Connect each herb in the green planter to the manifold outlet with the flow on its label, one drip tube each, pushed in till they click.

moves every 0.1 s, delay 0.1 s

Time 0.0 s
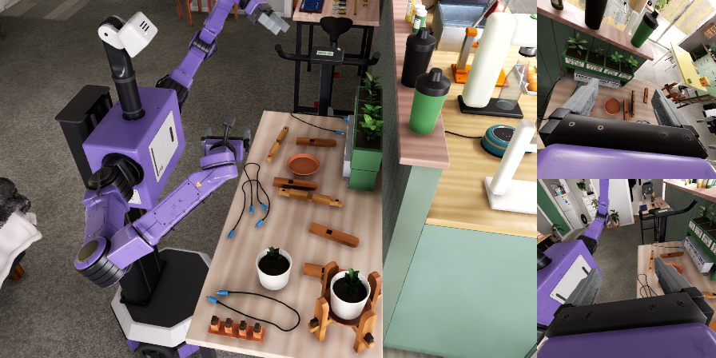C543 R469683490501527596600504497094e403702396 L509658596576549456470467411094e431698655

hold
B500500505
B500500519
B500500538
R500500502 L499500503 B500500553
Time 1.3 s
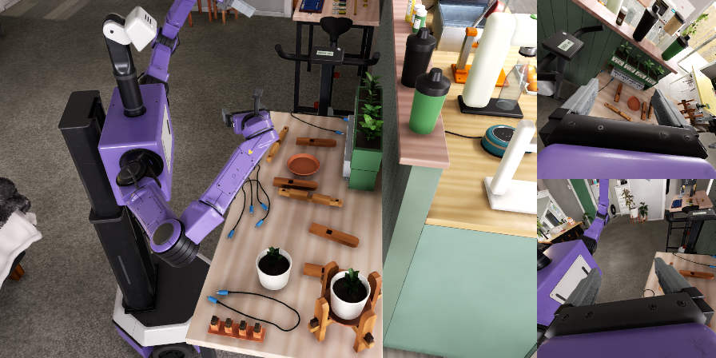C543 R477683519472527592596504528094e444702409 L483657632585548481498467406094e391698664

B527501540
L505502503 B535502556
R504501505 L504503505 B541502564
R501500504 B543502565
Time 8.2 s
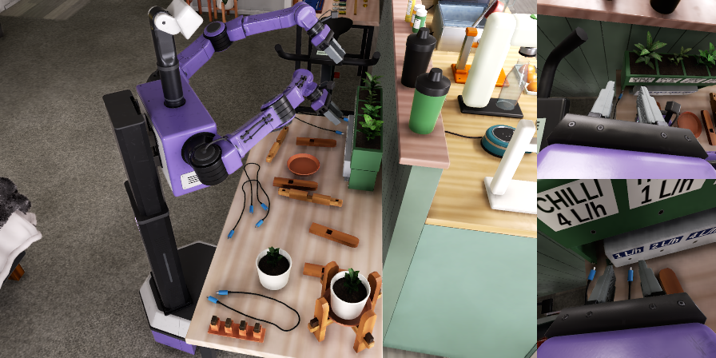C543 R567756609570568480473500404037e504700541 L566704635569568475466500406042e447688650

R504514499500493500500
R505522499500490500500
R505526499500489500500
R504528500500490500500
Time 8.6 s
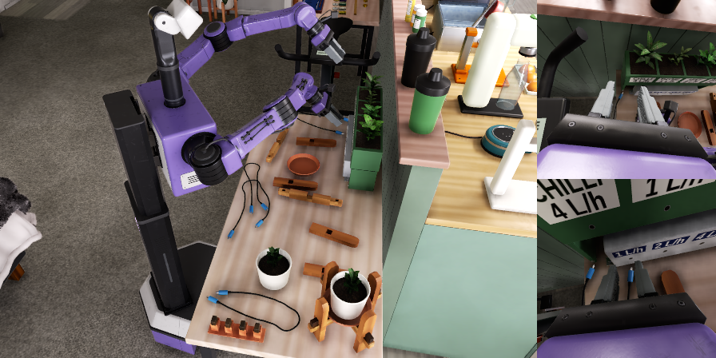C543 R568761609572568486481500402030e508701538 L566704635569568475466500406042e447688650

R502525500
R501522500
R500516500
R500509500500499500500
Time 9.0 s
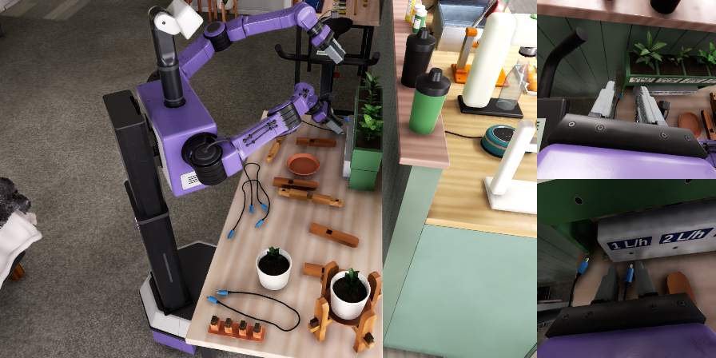C543 R569769609573568491488500401030e509705537 L566704635569568475466500406042e447688650

hold
hold
hold
R500500500500500500470
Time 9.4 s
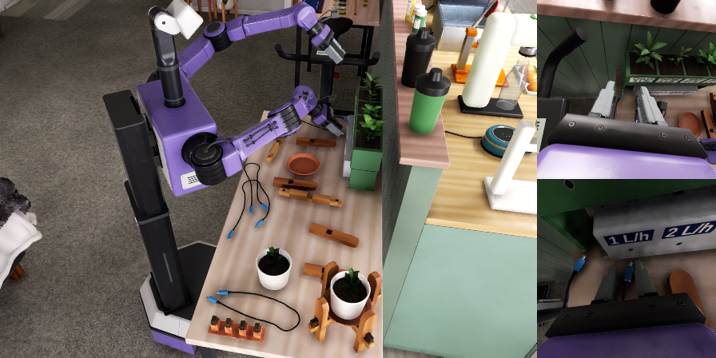C543 R569771609573568492488500401030e509705537 L566704635569568475466500406042e447688650

hold
hold
hold
R500498499 L500501500
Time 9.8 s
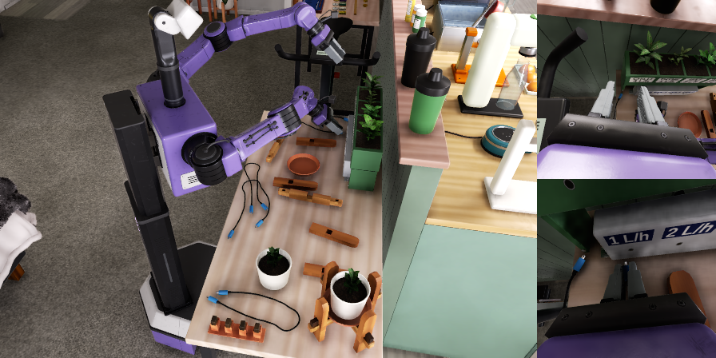C543 R569771609573568492488500401011e509705537 L566704635569568475466500406042e447688650

R500490499 L502509499
R499481496 L505520498
R498474484 L509536497
R496472470 L512550495500501500500
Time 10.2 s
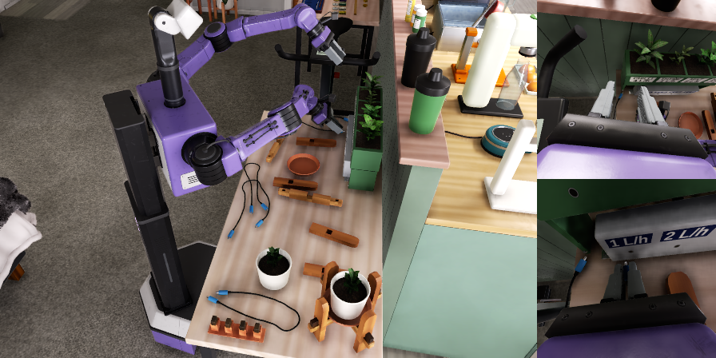C543 R569767608573568492489500401011e510702535 L567707635569568475466500406042e448690651

R496477464 L514561494
R496483468 L515566493
R497490479 L516568493500501500500
L516569494
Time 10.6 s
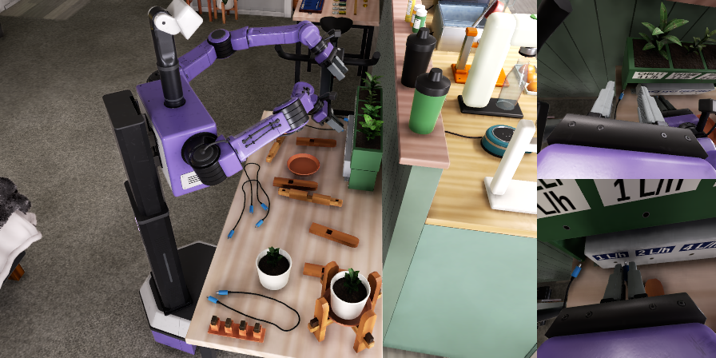C543 R568760598573568492489500401011e515692525 L572727633568568474465500406042e451699650

L515567494500501500500
L514563495
R500500499 L512550494500501499500
L508537496
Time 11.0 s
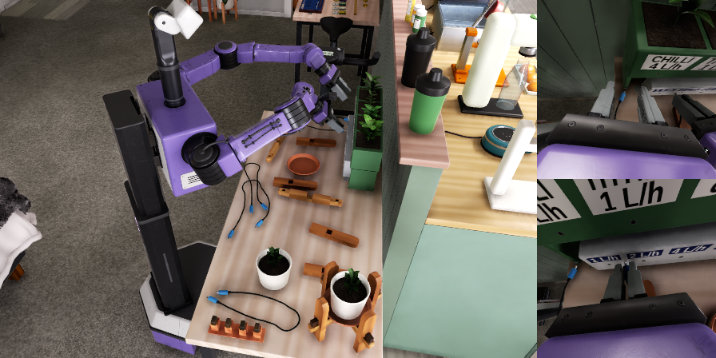C543 R568759597573568491488500401011e515692524 L577748632568569473464500407042e456710647

L505522498
L502511499500500500500
hold
L500501500
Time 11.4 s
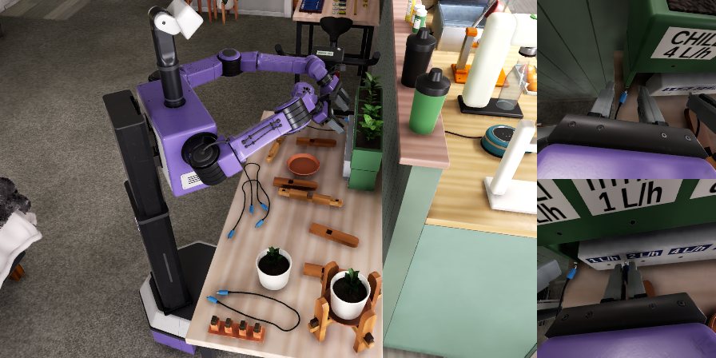C543 R568759596573568492488500401011e515692524 L579756631568568473463500407042e457713645

hold
hold
hold
L501509500500500500488
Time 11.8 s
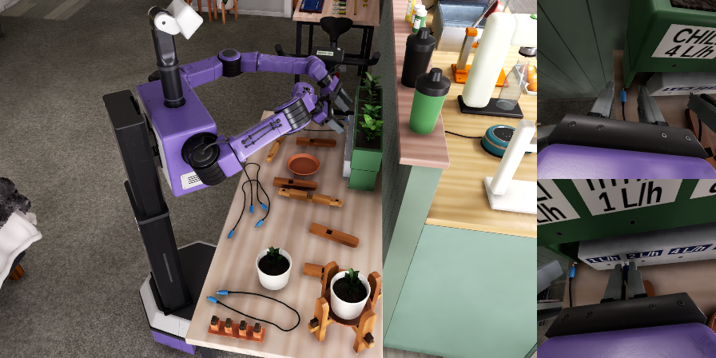C543 R568759596573568492488500401011e515692524 L579756631568568473463500407042e458713645

L503519499500501500500
L504531499
L504536498
L503534499
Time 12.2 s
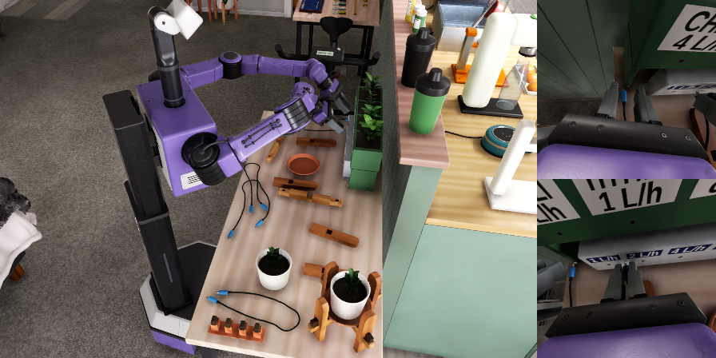C543 R568759596573568492488500401011e515692524 L580762631568568472462500407030e459718643

L501527499
L500516500
L500508500
hold
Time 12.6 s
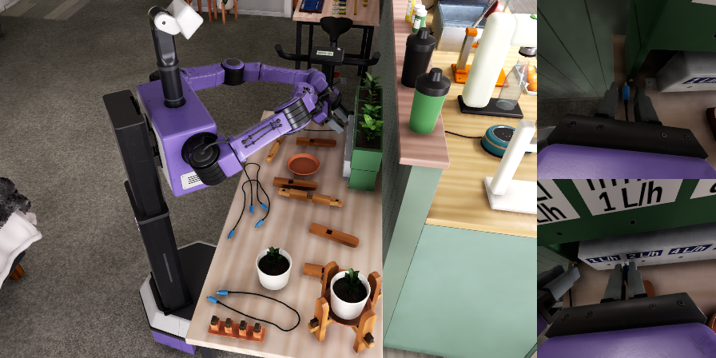C543 R568759596573568492488500401011e515692524 L580771630568568472462500407030e460721641

hold
hold
L500500500500501500470
hold
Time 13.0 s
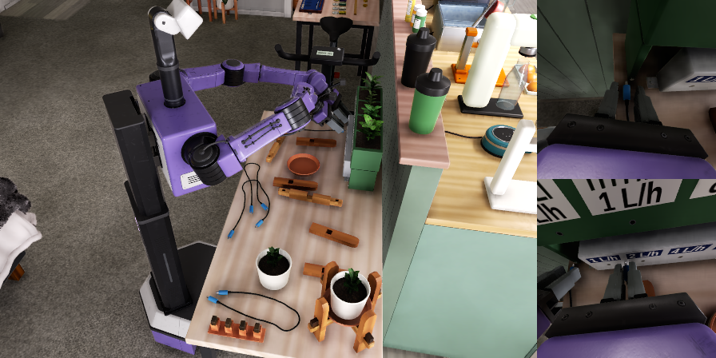C543 R568759596573568492488500401011e515692524 L580771630568568472462500407016e460721641

hold
hold
R499497499 L500496500
R497491496500501500500 L500488500
R492485490 L499474499500499500500
